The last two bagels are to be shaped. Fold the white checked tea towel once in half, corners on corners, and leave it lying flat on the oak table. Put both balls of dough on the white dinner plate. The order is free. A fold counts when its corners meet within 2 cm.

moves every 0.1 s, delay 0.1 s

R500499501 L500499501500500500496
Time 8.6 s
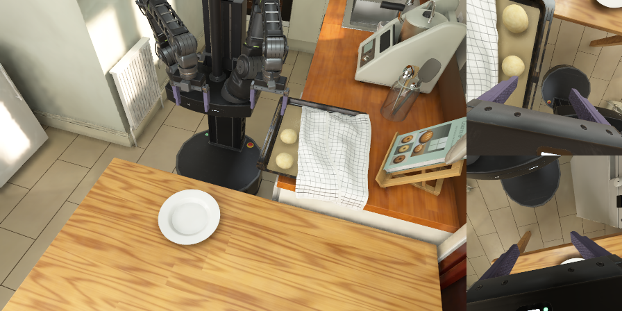C550 R463711491500600500595500468110e422635564 L537711485500600500405500532110e535633569

L505500502500498500500
L514501503499494500489
R499500501 L525503505498490499500
L536504506498486499482
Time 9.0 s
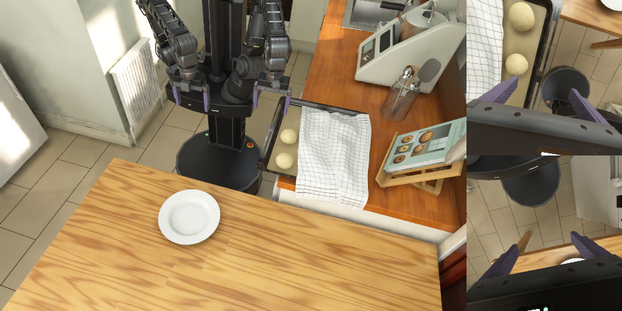C550 R463711491500600500595500469110e422635564 L543712486500600499403501523100e534633571

L542505507498483499500
L544506507498482498492
L545506507497482498500
L545505507497483498492
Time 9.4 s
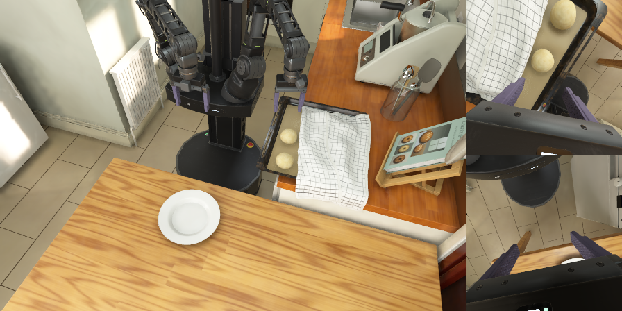C550 R463711491500600500595500468110e422635564 L562715489502600496400502497083e533633570

L544505508498483498500
L545505507498482498492
L545505507497482498500
L545505507497482498492
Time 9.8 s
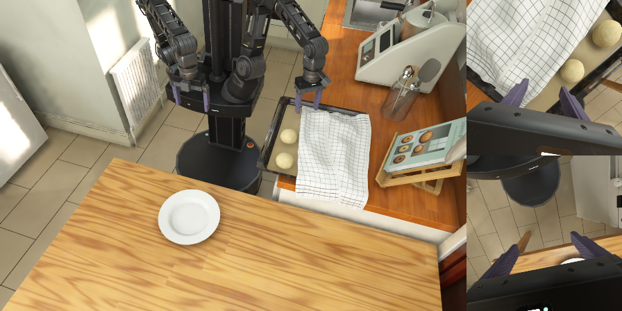C550 R463711491500600500595500469110e422635564 L585718492506600493406503467062e534633566

L544506508498482498500
L544505508498482498492
L545505507497482498500
L545505507497483498492
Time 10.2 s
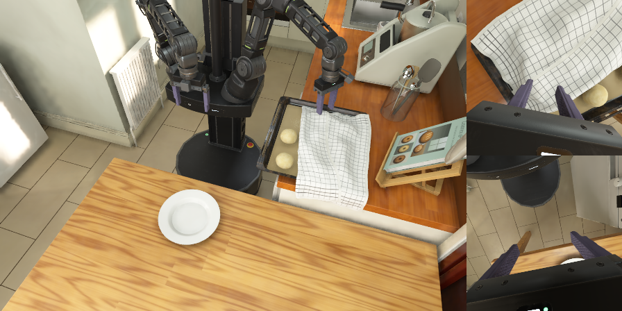C550 R463711491500600500595500469110e422635564 L602720495509599492417503445050e539633560

L544505507498483498500
L544505507498482498492
L544505508497482498500
L544505508497482498493
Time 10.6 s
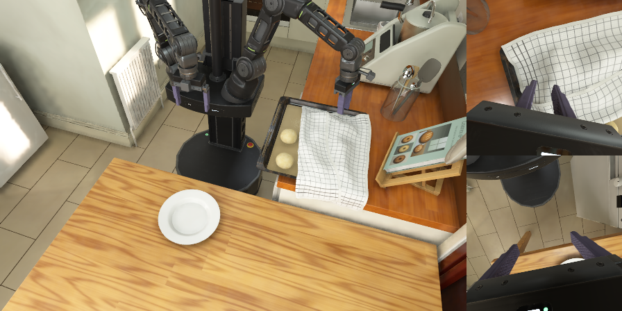C550 R463711491500600500595500469110e422635564 L625723498514599492437502422030e547635552

L544505508497482498500
L545505508498483498493
L542505507498484498500
L537504506498485498500
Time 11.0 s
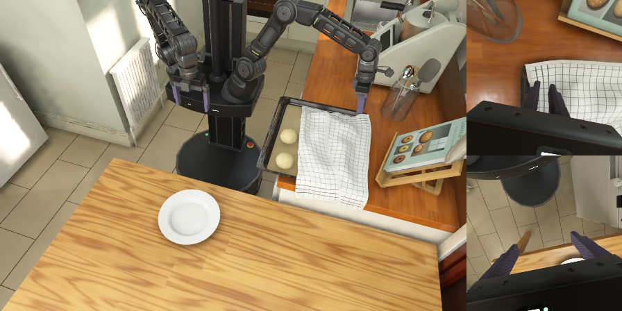C550 R463711491500600500595500469110e422635565 L642726500517598493456501410020e557640544

L529503506498488498500
L517501503498493498500
L508500502499496499500
hold
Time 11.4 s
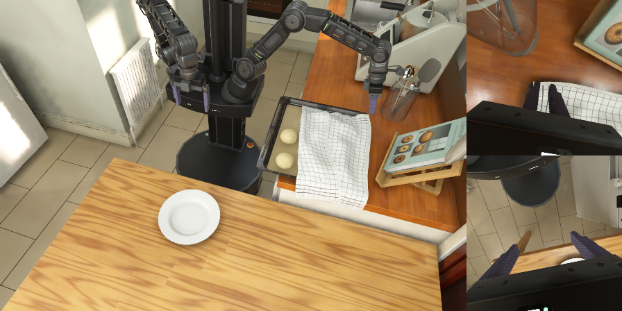C550 R463711491500600500595500469110e422635565 L651727502519598493469500405020e562644540

L500499501500500499500
hold
hold
L499506501
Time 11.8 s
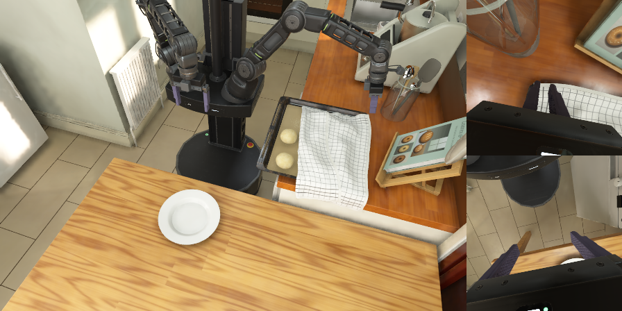C550 R463711491500600500595500469110e422635565 L651727502520598493469500405020e562644540

L499517503
L499522504
L500519503
L500515502
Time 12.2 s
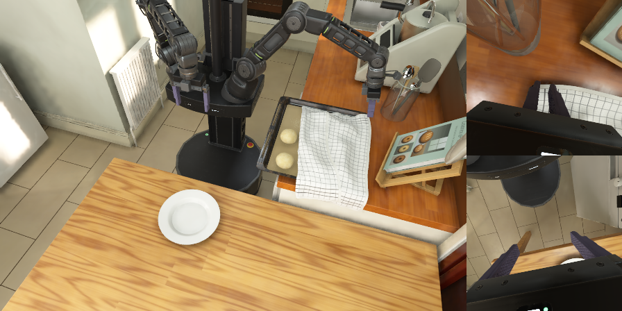C550 R463711491500600500595500469110e422635564 L651735503520598493469500405020e563645539

L499512502
L499507501
L499502501500500500490
L499503501500500501490
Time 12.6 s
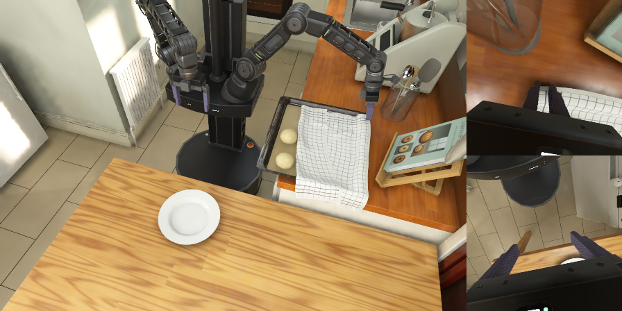C550 R463711491500600500595500468110e422635564 L652738503520598493469500405020e564645539

L499503501500500501490
hold
L498503500500500500493
L498503500500500500495
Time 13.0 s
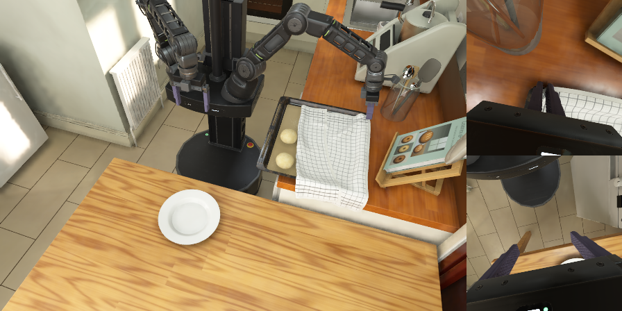C550 R463711491500600500595500469110e422635564 L652738503520598494469500405002e564645539

hold
hold
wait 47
Le499501494
hold
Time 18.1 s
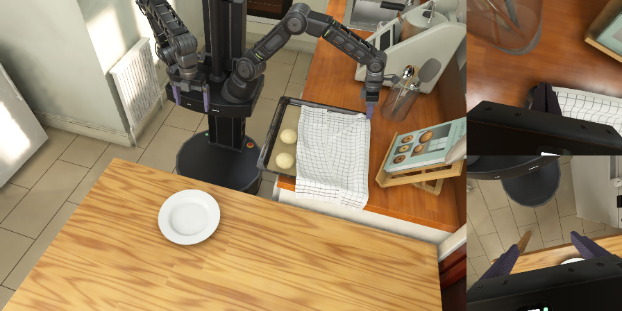C550 R463711491500600500595500468110e422635564 L652738503520598493469500405002e564645538

Le497501491
hold
Le497502490
Le496502488
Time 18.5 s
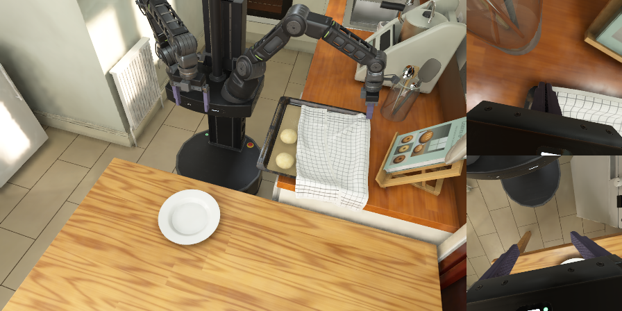C550 R463711491500600500595500469110e422635564 L652738503520598493469500405002e562645535

Le496502488
L498502501e496502489
L492494501
L482484501499500499500
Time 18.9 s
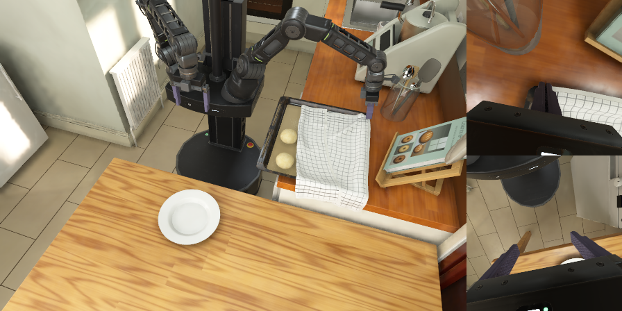C550 R463711491500600500595500469110e422636564 L650737503519598494469500405002e560645532

L473471502498500498500
L466463503497501498500
L464460503497500498500
L464459503498500498500e486495555
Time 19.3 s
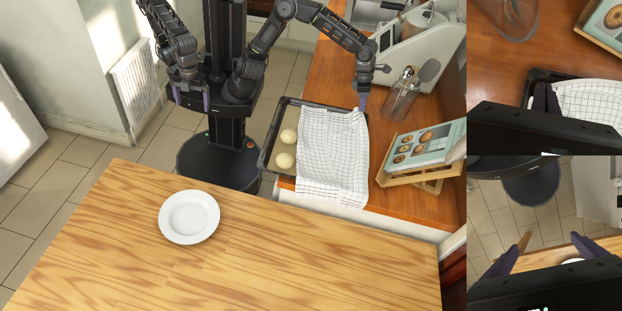C550 R463711491500600500595500468110e422636564 L637723504523597489468497405002e554638559

L463459503498500498500e482497543
L463459503498500499500e482500537
L462460502498500499500
L461461502497500499500
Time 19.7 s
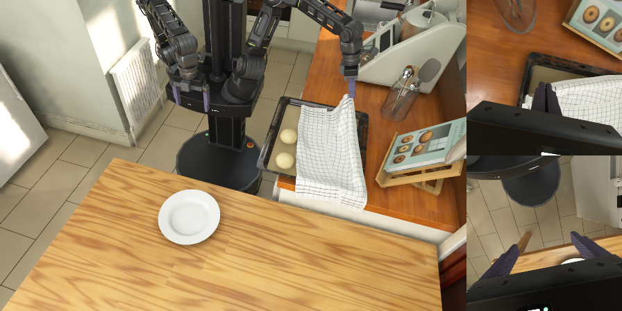C550 R463711491500600500595500468110e422636564 L621705504527595485468495406002e546638577

L460462501495501498500
L459463501493503497500
L457464500491505496500
L457464499490506496500
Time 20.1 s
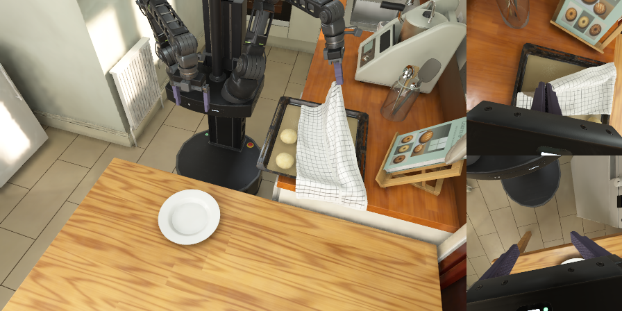C550 R463711491500600500595500469110e422636564 L602688504532590472462485409002e537641592

L456465499489506496500
L455466498488506496500
L454466498488507496500
L454466498488507496500e502523527
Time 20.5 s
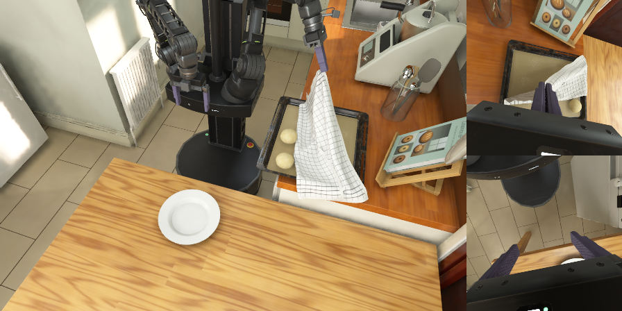C550 R463711491500600500595500468110e422636564 L585675503535582455453474415002e530649606

L454467498488507496500e514524525
L455467497488507496500e513521519
L454468493487507496500e507516513
L453470488486507496500e502512510
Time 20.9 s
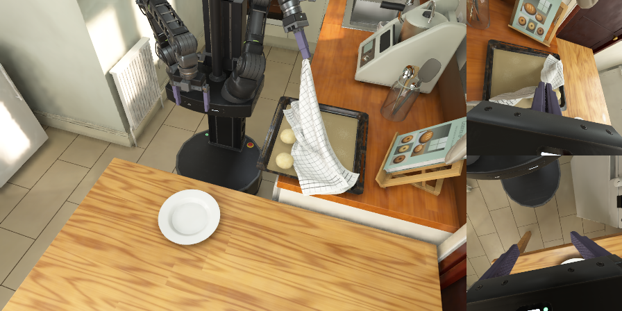C550 R463711491500600500595500469110e422636564 L566661502535570438443463426002e534659615

L454474481489508497500
L456480474493509499500
L460489466499509503500
L464497460505509506500
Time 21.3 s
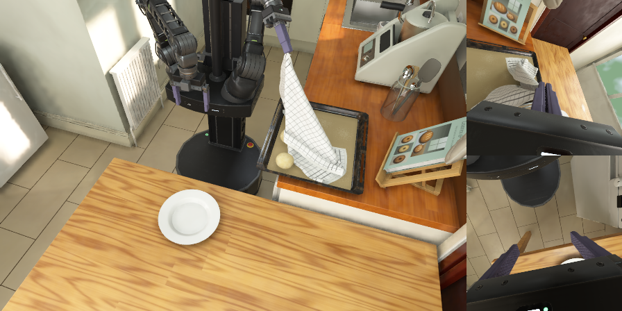C550 R463711491500600500595500468110e422635564 L547652491529562427435457438002e534655611

L470504454508509507500
L476510452508509507500
L479512452507508506500
L481511453506507506500
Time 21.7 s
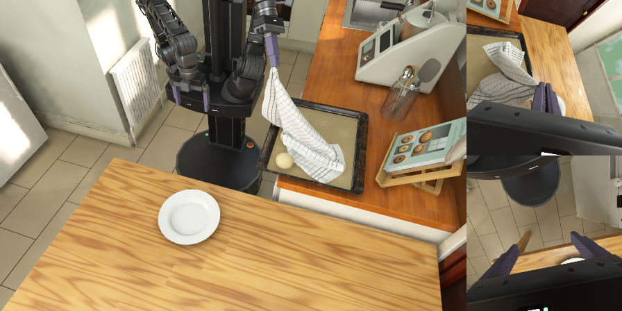C550 R463711491500600500595500469110e422635564 L535656468512574434432458441002e539641592

L484509462505506505500
L488507474504505504500
L493503487
hold
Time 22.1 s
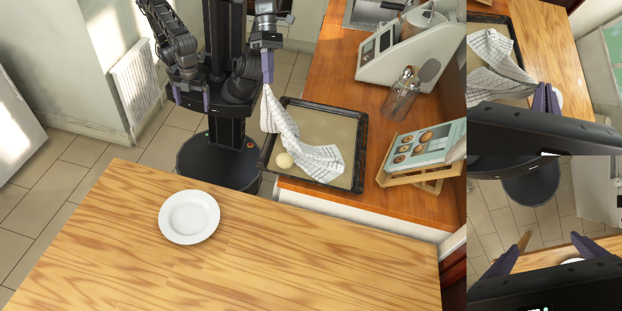C550 R463711491500600500595500469110e422635564 L531659457505578438430458442002e541636578

hold
hold
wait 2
L499498502
hold
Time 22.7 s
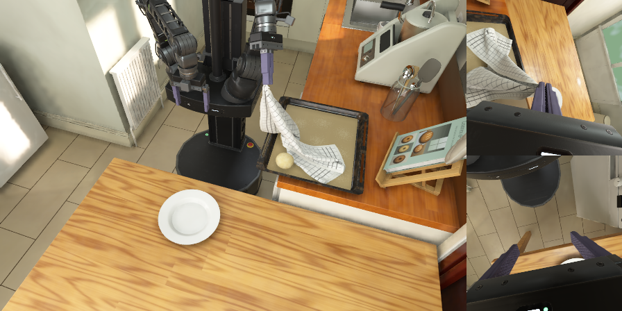C550 R463711491500600500595500468110e422635564 L531659458505578437430457442002e541637578

hold
L500499501
hold
hold
hold
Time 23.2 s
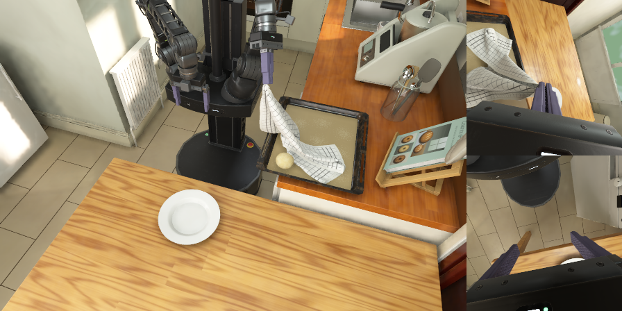C550 R463711491500600500595500469110e422635564 L531659458505578437430457442002e541637578

hold
R501500501499499500495 L500500501
R506501501498496500500 L505502498501500500500
R511502501496492500487 L512503496502499499500
R517504500493487500500 L518506493502499498500
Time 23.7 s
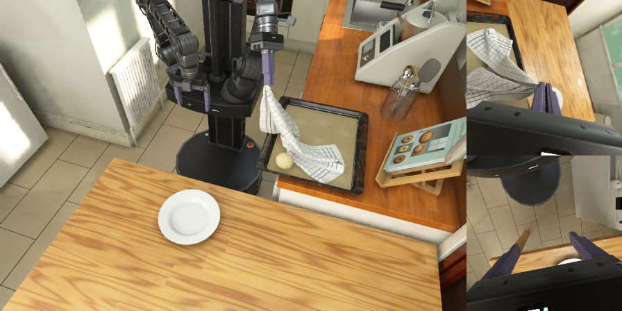C550 R466712491500600496597499477097e423635565 L534660456506579439430459441002e542636577

R521505501492484499492 L522508492502498498500
R523505501491483499500 L523508491503498498500
R523505501491483500492 L523507491503498498500
R523505501491483500500 L523508491503498498500
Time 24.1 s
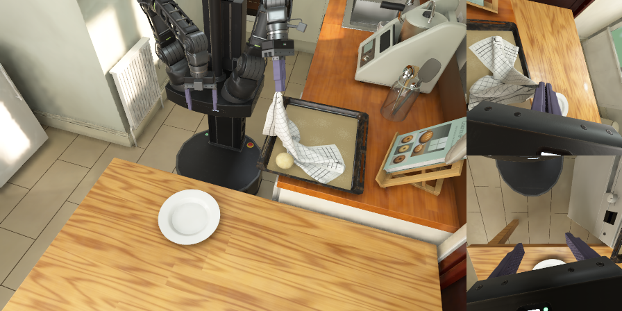C550 R477715491503599483600498503081e423634568 L545664452510581443431464437002e543635572

R524505501491483499491 L523508491502498497500
R525504501491483499500 L521508492502498497500
R525505502491484499492 L521508492503497498500
R527505503491484499500 L520509492503497498500
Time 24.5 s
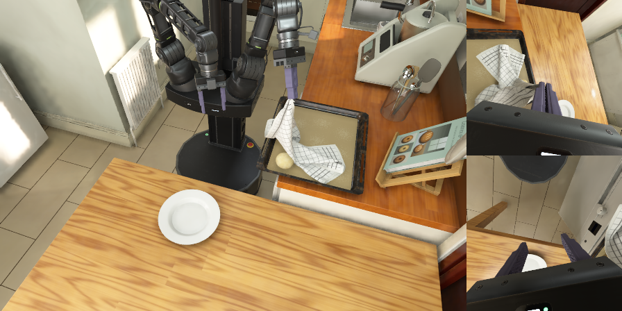C550 R487717491509596473597498526064e424634569 L553667448514583446432468434002e543635566

R529505503491483498493 L519510493503498498500
R531505504492483496500 L519510494502499499500
R533505505493483494493 L518510494502499499500
R535506505493483493500 L517511493502499499500
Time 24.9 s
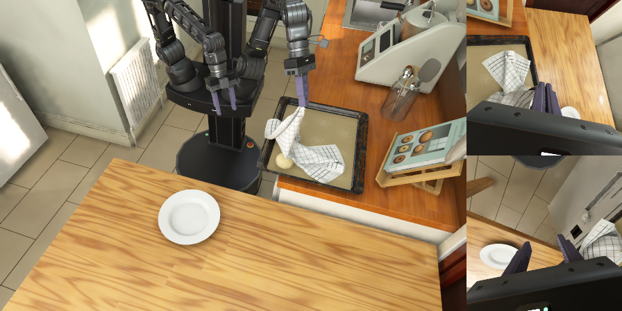C550 R503720492524591465585498553050e425634570 L563673444517585451433473431002e545634561

R536506505493484493493 L517512494502499500500
R537506506494483493500 L516512494502499500500
R537506507494483493493 L516511495503498499500
R537506507493483493500 L515512495503498499500
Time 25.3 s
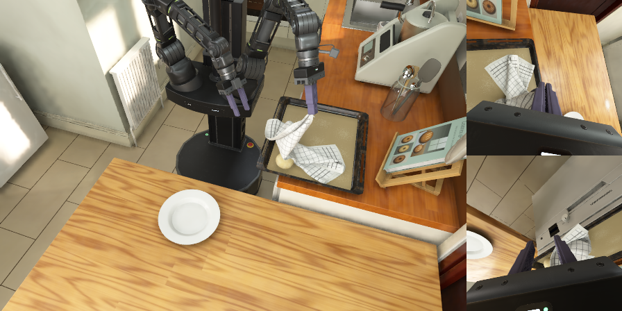C550 R519723495541584465568497573035e427635566 L571678441518587455435476428002e546635555

R537505507493483493493 L514512496502499500500
R537505508493484493500 L514511496502499500500
R534505507494485494500 L514510496502499499500
R526504506495488495500 L511509497502499499500
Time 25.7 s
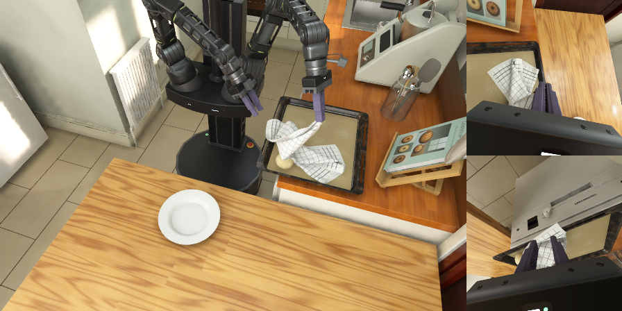C550 R533725497555577468551499586028e430637559 L576683439519589458436478427002e547635550

R517502504497492496500 L507505498
R508500503498496498500 L502501500
R502499501499499499497 L500499501500500500500
hold
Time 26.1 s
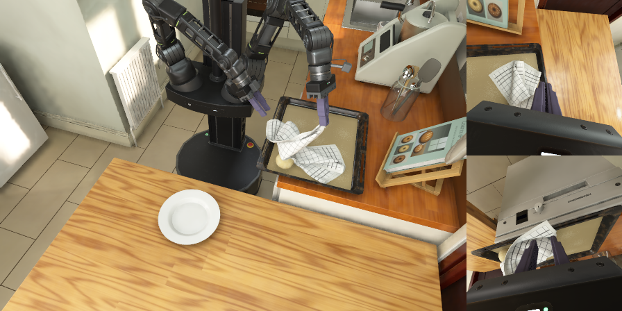C550 R538726498560574470545500590028e431638556 L579685438519589459436479426002e548636549

L499499501
hold
hold
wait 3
R498499502
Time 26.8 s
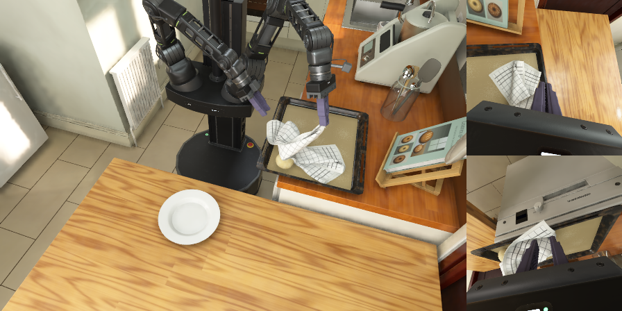C550 R538726498560574470545500589025e431638556 L578685438519589459436479426002e548636548

hold
hold
hold
L509501497
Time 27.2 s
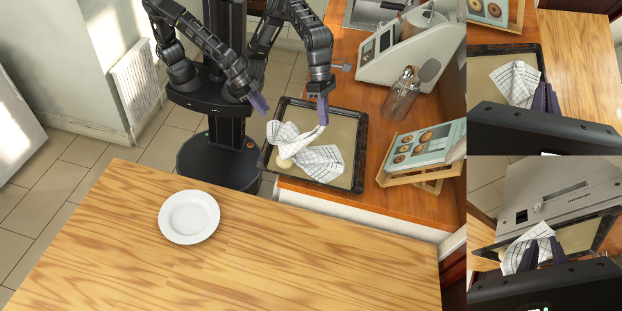C550 R538726498560574470545500589025e431638556 L578685438519589459436479426002e548636548

L518504492501500499500
L521506491
L519504492500499498500
R499499501 L511501496
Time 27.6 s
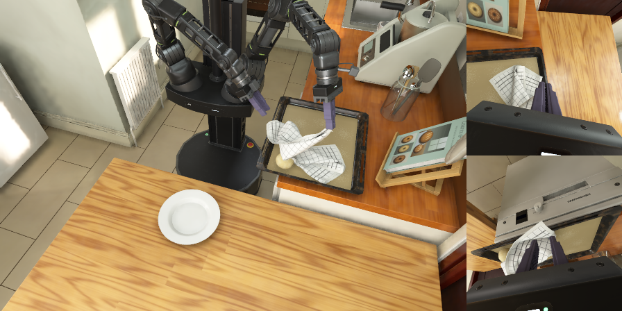C550 R538726498560574470545500589025e431638556 L586687435520589460436481426002e550637542

hold
hold
hold
hold
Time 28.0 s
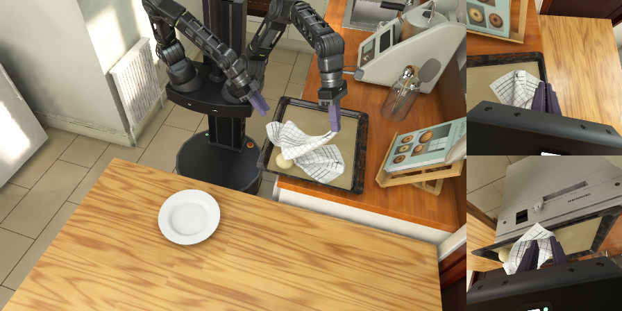C550 R538726498560574470545500589025e431638556 L588688434521589460436481425002e550637542

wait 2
R504504496499498497500
R509510491497497493500
R513514487496496491500
R514515486496496490500
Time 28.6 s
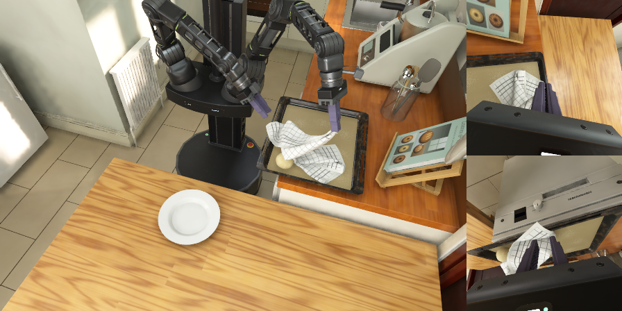C550 R541729495565570470542500591025e431642550 L588688434521589460436481425002e550637542

R509513490496497492500
R505510495497498495500
R502509499
R500509500
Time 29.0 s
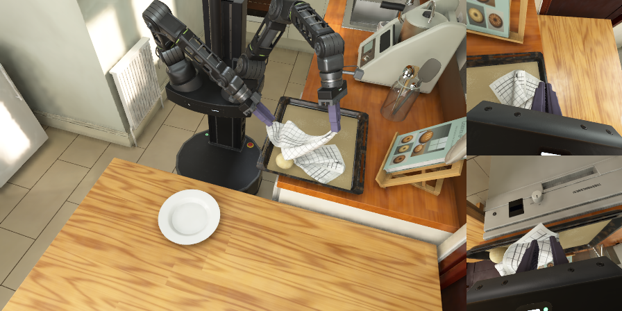C550 R545735491573562470538500592025e432646543 L588688434521589460436481425002e550637542

R499506501
hold
hold
R498502502501500501490
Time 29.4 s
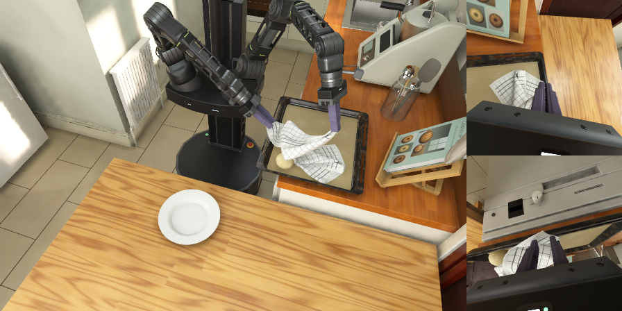C550 R545736491573561470538500593025e433646542 L588688434521589460436481425002e550637542

R498502502501500501490
R499502502500500501490
hold
R499502501500500501492
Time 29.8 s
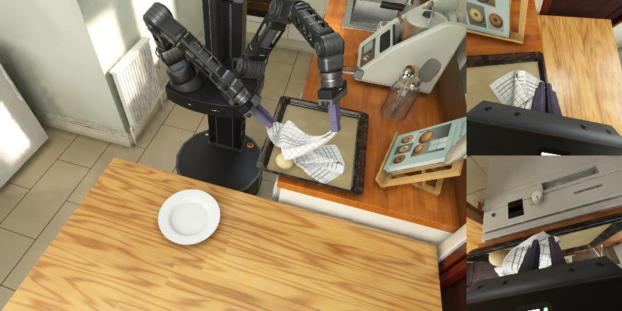C550 R545736491573561470538500593015e433646542 L588688434521589460436481425002e550637542

R498502501500500501492
hold
R498502502501500500495
hold
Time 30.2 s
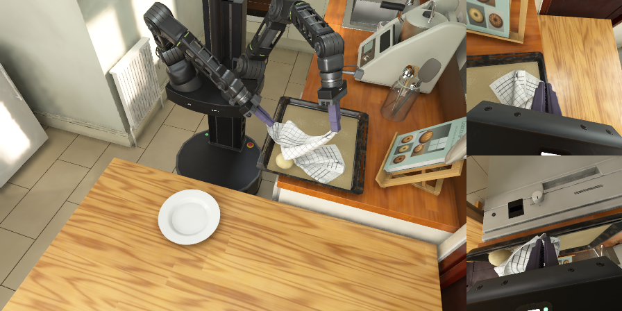C550 R545736491573561470538500593002e432646542 L588688434521589460436481425002e550637542

hold
R499502501500500501500
hold
hold
